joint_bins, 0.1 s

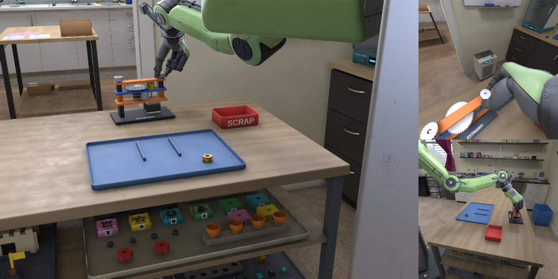R joints 35 31 65 -72 87, 638 -500 988, 45 12 -89, 3 -99 -12, 13, tips 15 27 124, 15 66 126, 6 44 74, -10 40 66. Torso joints 810. Base. Camera -135 445 1245, 51 -78 -36, -84 -54 -1

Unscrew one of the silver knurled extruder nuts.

139 127 115 123 105 0 128 133 126 128 124 127 128 128 126 128 128 126 128 128 128 128
